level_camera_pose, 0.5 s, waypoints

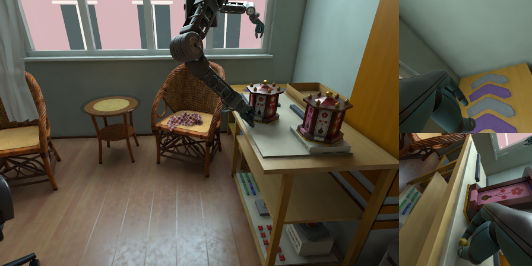R 281 567 1177, 55 82 -16, 28 0 96, 3, tips 15 35 124, 16 62 125, 6 44 71, -10 41 63. L 469 227 2074, 0 100 0, -83 0 -56, 14, tips 15 -26 124, 15 -68 126, 6 -44 74, -10 -40 66. Base. Camera 1375, 0 47 88, 100 0 0
R570642544555582484528500596003t500500500i500500500m500500500r500500500 L617557768500600500417500444014t500500500i500500500m500500500r500500500 B500500500

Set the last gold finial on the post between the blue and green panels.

R571631539557582506488501599000t500506499i500494499m500500495r500500495 Lt500501500
